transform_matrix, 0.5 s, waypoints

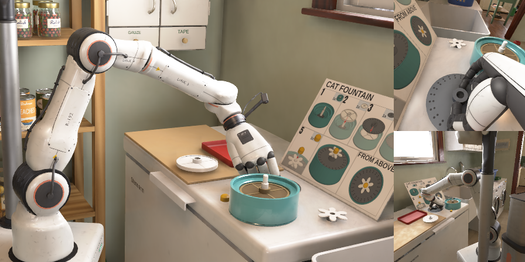R 655 173 1, 43 9 -90, 21 -98 0, 20, tips 24 37 154, 25 93 156, 9 64 89, -15 61 79, -31 60 72. Base. Camera 441 -1341 596, 0 96 -28, 100 2 4
matrix: 0.879 0.210 0.427 0.655 0.191 -0.978 0.088 0.173 0.436 0.004 -0.900 0.001; gripper: 0.020; thumb: 0.024 0.037 0.154; index: 0.025 0.093 0.156; middle: 0.009 0.064 0.089; ring: -0.015 0.061 0.079; little: -0.031 0.060 0.072
base: 0.000 0.000 0.000

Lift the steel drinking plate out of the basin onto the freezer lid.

matrix: 0.879 0.213 0.427 0.655 0.192 -0.977 0.092 0.173 0.437 0.001 -0.900 0.010; gripper: 0.028; thumb: 0.023 0.031 0.154; index: 0.023 0.097 0.156; middle: 0.009 0.063 0.090; ring: -0.014 0.061 0.079; little: -0.032 0.060 0.072
base: 0.001 0.000 0.000
